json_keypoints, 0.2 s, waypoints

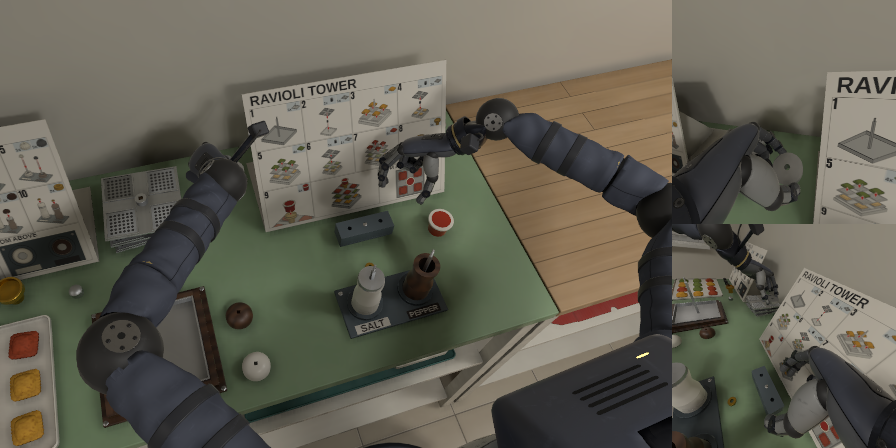R 601 -131 152, -30 35 -89, 76 64 -1, 64, tips 15 7 124, 24 86 125, 7 86 125, -10 40 66, -21 40 60. L 746 175 151, 24 -39 -89, -86 -51 -1, 28, tips 15 -17 124, 15 -74 125, 6 -45 63, -10 -41 57, -22 -41 52. Base. Camera 98 266 1015, 46 -24 -85, -35 -93 7
{"right": {"points": [637.3, -172.6, 259.0, 569.3, -158.2, 152.5, 633.6, -103.9, 152.1], "thumb": [15.3, 7.0, 124.2], "index": [23.5, 86.1, 125.2], "middle": [6.6, 86.4, 125.3], "ring": [-9.8, 40.1, 66.2], "little": [-21.1, 39.5, 59.6]}, "left": {"points": [717.3, 221.9, 257.9, 725.5, 163.3, 150.8, 766.5, 187.4, 151.3], "thumb": [14.6, -16.9, 124.2], "index": [15.2, -74.5, 125.2], "middle": [6.0, -44.6, 63.1], "ring": [-9.7, -41.3, 56.6], "little": [-21.7, -41.4, 51.6]}, "base": [0.0, 0.0, 0.000]}

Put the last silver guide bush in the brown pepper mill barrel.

{"right": {"points": [637.0, -172.3, 259.0, 569.2, -158.0, 152.3, 633.7, -103.6, 152.0], "index": [23.5, 86.2, 125.2], "middle": [6.6, 86.4, 125.4], "ring": [-9.9, 40.1, 65.9], "little": [-21.7, 39.5, 58.9]}, "left": {"points": [689.0, 216.8, 300.6, 697.2, 160.5, 193.8, 726.4, 173.8, 193.8], "thumb": [15.2, -28.8, 122.4], "index": [16.3, -62.9, 123.1], "middle": [6.0, -44.7, 62.7], "ring": [-10.7, -42.3, 55.6], "little": [-21.4, -41.5, 51.4]}}
